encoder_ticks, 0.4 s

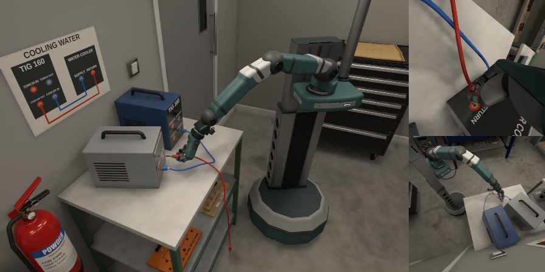R joints 69 67 61 10 -88, 313 -734 929, -37 -71 -60, 90 -10 -43, 3, tips 15 34 124, 15 61 125, 7 45 63. Torso joints 720. Base. Camera 1254 -654 1725, -81 4 -59, 7 100 -3
2827,2809,2742,2157,1045,3,15,34,124,15,61,125,7,45,63,720,0,0,2048

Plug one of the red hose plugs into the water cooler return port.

2828,2809,2741,2158,1044,0,17,70,106,23,25,106,6,44,63,720,0,0,2048
